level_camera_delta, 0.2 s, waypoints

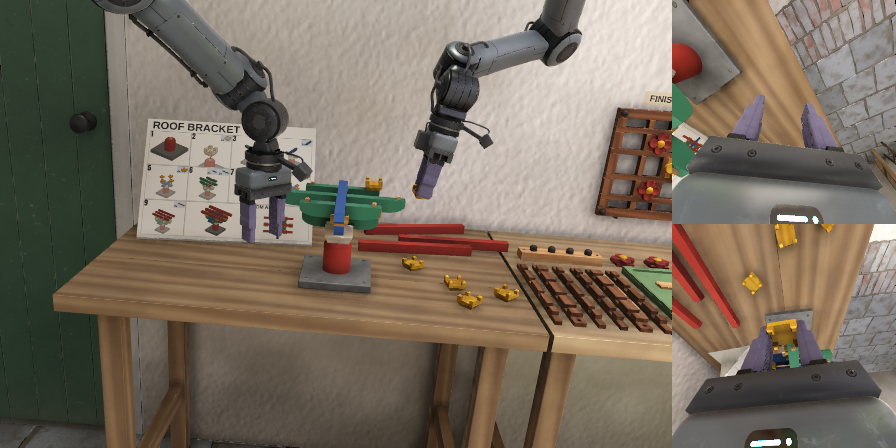R 201 300 1162, -21 98 0, 2 0 -100, 36. L -113 366 1023, 0 100 0, -71 0 -71, 53. Base. Camera 508, 2 32 95, 100 -7 0

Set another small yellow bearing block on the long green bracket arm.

R471477494500505499464 L500500500500500500500 B500500500
